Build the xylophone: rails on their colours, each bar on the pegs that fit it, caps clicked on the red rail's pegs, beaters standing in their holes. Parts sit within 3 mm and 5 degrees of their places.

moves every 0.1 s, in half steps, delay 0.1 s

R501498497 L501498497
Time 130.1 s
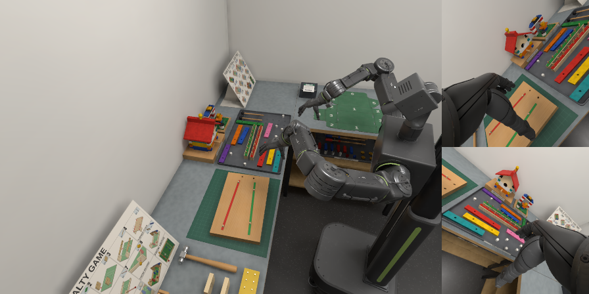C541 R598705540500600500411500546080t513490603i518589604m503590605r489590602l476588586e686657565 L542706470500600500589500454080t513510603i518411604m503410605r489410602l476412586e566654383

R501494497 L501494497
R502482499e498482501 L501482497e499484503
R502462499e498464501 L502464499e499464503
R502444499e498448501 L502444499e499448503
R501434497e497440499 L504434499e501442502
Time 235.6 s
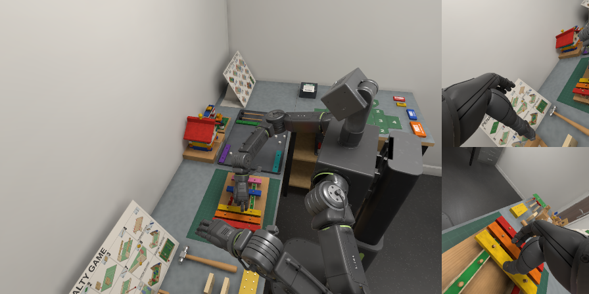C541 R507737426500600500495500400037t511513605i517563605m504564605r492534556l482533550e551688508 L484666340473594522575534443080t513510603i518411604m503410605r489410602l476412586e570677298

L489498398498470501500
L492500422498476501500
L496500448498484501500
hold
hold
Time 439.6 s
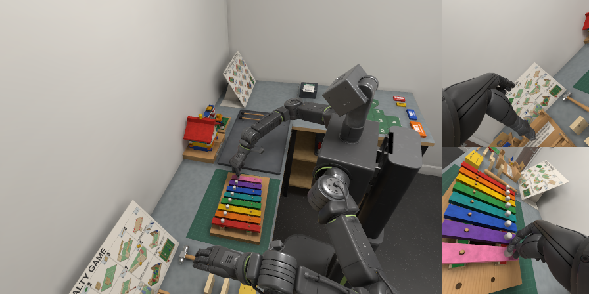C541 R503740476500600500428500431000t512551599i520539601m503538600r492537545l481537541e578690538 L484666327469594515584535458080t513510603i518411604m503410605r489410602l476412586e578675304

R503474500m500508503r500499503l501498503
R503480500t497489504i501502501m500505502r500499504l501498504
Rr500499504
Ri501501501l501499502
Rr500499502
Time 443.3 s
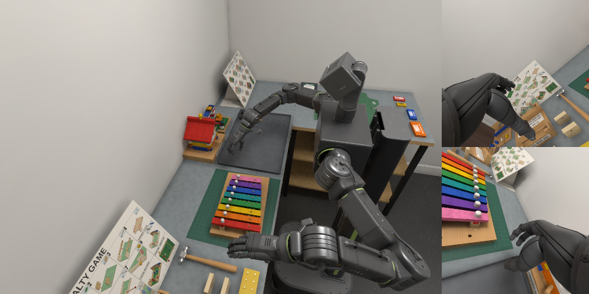C541 R501733512496600497410495456037t510514605i525564604m505564604r492534556l482533549e579686570 L506666335467594510590535473080t513510603i518411604m503410605r489410602l476412586e601675328

R517498650494576505500e585478531
R517500650494576505500t501501499i497499500
R517500650495576503500m500499501
R517502650495576503500
R517504650496578504500t501500500
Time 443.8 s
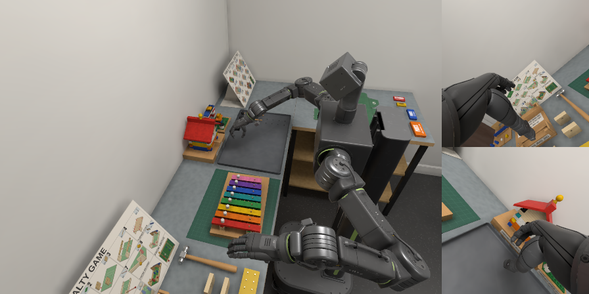C541 R505733543491599495401491510035t511515605i521564605m505564605r492534556l482533550e598682577 L505666335467594510590535473080t513510603i518411604m503410605r489410602l476412586e601675328

R518504648494578505500
R516506648494578505500i499500500
R516506648494576505500
R516508648496576504500
R517510650496578504500e496498500
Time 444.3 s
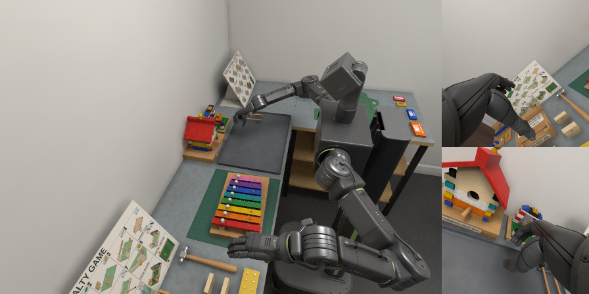C541 R508734577485599497425490566035t512515605i520564605m505563605r492534556l482533550e606681578 L506666335467594510590535473080t513510603i518411604m503410605r489410602l476412586e601675328

R516510648496578504500
R516510648496578504500
R515512647495578503500
R514516640495574503500
R514522631495570503500
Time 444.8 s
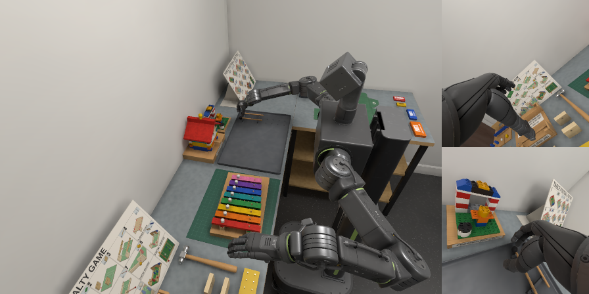C541 R511736609481598502472493596035t512515605i520564605m505563605r492534556l482533550e601682577 L506666335467594510590535473080t513510603i518411604m503410605r489410602l476412586e601675328

R514538607497558504500
R509556576497542504500
R506566544498524501500
R504566521500512500500
R503550505
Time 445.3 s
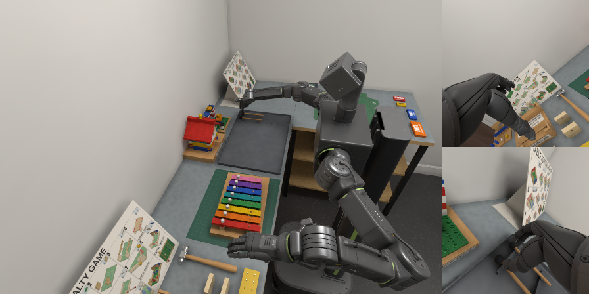C541 R513746624481598505500495600035t512515605i520564605m505563605r492534556l482533550e593687574 L505666335467594510590535473080t513510603i518411604m503410605r489410602l476412586e601675328

R500528500
R501512497
hold
hold
hold
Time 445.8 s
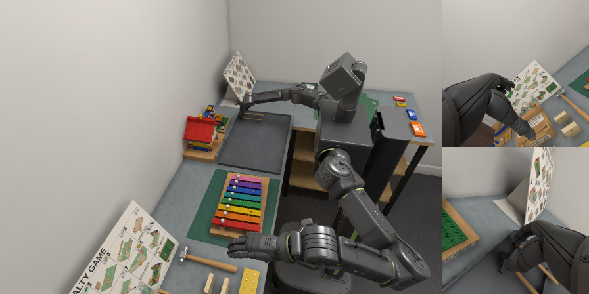C541 R513751625481598506501495600035t512515605i520564605m505563605r492534556l482533550e591690573 L505666335467594510590535473080t513510603i518411604m503410605r489410602l476412586e601675328

hold
hold
R500498500
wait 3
R499502498498510501500e487496497
R497508499496520502500
R493512499494534501500
R491518500492540502500
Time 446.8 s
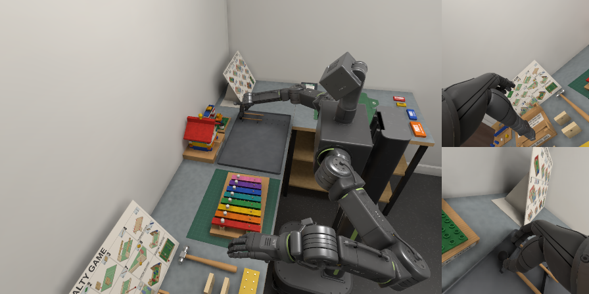C541 R513752625481598506508496600035t512515605i520564605m505563605r492534556l482533550e587690572 L506666335467594510590535473080t513510603i518411604m503410605r489410602l476412586e601675328

R493522499492536502500
R497528499496526502500
R500532500498516501500
R502532499
R502522499
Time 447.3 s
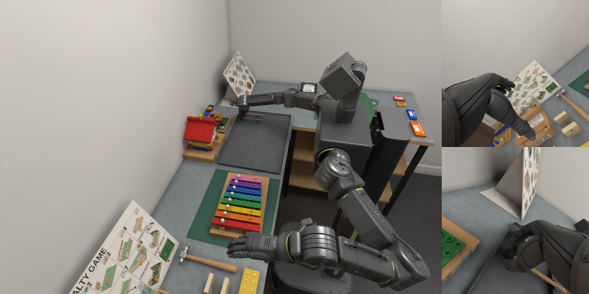C541 R511756625481598505528500596035t512515605i520564605m505563605r492534556l482533550e579693568 L505666335467594510590535473080t513510603i518411604m503410605r489410602l476412586e601675328

R502512499
hold
hold
hold
Rt501508500i498497501m498496501
Rt501509500m498497501
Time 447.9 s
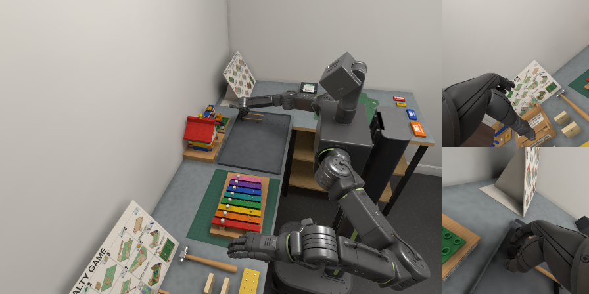C541 R511759625481598506529500596035t512515605i520564605m505563605r492534556l482533550e578694566 L505666335467594510590535473080t513510603i518411604m503410605r489410602l476412586e601675328

Rt501509500m498497501
Ri500496500m499495500
Ri500496500
Rt501504499i500496500m500495499
Rt500504499i500495500m500496499
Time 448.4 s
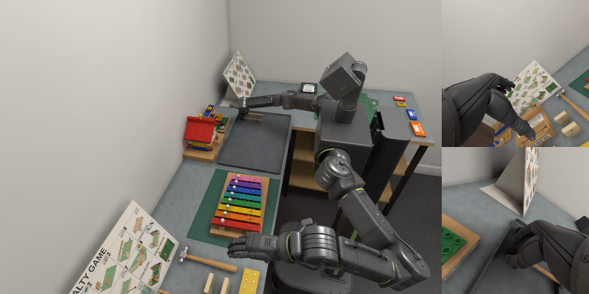C541 R511759624481598506529500596021t513524605i518558606m503557606r492534556l482533550e578694566 L505666335467594510590535473080t513510603i518411604m503410605r489410602l476412586e601675328

hold
Rt500504499i500495499m501494498
Ri499494499m501494498
Rt500505499m501494498
Rt500507498i499494498m501494497
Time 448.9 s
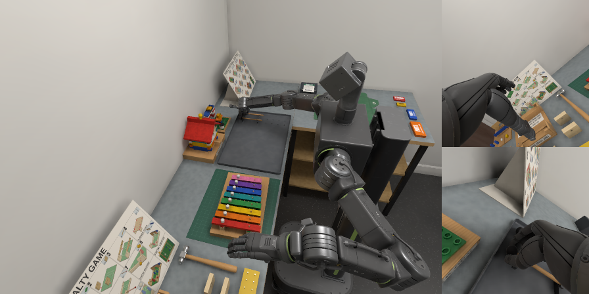C541 R511759625481598506529500596018t513523605i518555606m504554606r492534556l482533550e578694566 L505666335467594510590535473080t513510603i518411604m503410605r489410602l476412586e601675328

Rt500509499i499496499m500495498
Rt500510498i500497499
R502486499
R502462499
R501432497
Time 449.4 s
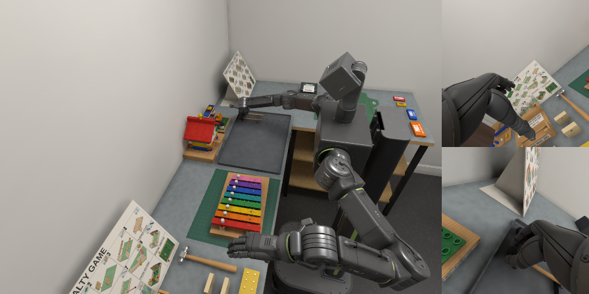C541 R511758625481598506529500596018t513523605i518554606m503553605r492534556l482533550e579694567 L505666335467594510590535473080t513510603i518411604m503410605r489410602l476412586e601675328

R499408494499498503500
R496394484495494507500
R493390468491488513500e550454533
R487392444486478525500e567454536
R479398419478468536500
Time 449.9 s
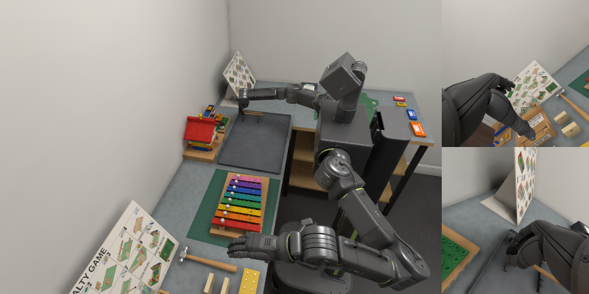C541 R510741622477597503526503597018t513523605i518554606m503553605r492534556l482533550e585687572 L505666335467594510590535473080t513510603i518411604m503410605r489410602l476412586e601675328

R474408394471460546500
R468418382468456552500
R467426376467454555500
R464428375467454555500
R465430372465452555500
